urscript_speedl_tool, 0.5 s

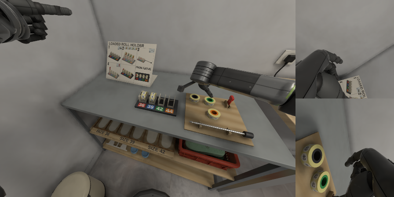R 315 343 431, 64 77 -3, 5 0 100, 49, tips 15 3 124, 15 91 125, 6 43 74, -10 40 66, -22 39 60. L -264 0 349, 28 8 96, 96 -5 -28, 72, tips 15 12 123, 15 -105 124, 6 -44 75, -10 -40 66, -21 -39 60. Base. Camera 1267, -3 67 74, 100 4 0

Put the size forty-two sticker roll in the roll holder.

speedl(in_tool([0.000, 0.000, 0.025, 0.00, -0.03, 0.01]), a=5) # right
rq_move(124) # right
set_thumb([0.000, 0.000, 0.000]) # right
set_index([0.000, 0.000, 0.000]) # right
set_middle([0.000, 0.000, 0.000]) # right
set_ring([0.000, 0.000, 0.000]) # right
set_little([0.000, 0.000, 0.000]) # right
speedl(in_tool([0.000, -0.001, 0.000, 0.00, 0.00, 0.00]), a=5) # left
rq_move(65) # left
set_thumb([0.000, 0.000, 0.000]) # left
set_index([0.000, 0.000, 0.000]) # left
set_middle([0.000, 0.000, 0.000]) # left
set_ring([0.000, 0.000, 0.000]) # left
set_little([0.000, 0.000, 0.000]) # left
set_base([0.000, 0.000, 0.000])
